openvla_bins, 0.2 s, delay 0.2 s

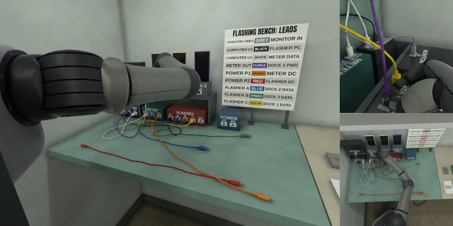R -67 -118 945, 26 52 81, -93 -8 35, 0, tips 15 30 104, 13 49 106, 5 38 53, -8 36 47. Base. Camera 362, -5 -94 -33

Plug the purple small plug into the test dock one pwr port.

129 128 128 128 128 128 2 128 128 128 128 128 126 128 128 128 128 128 128 128 128 128
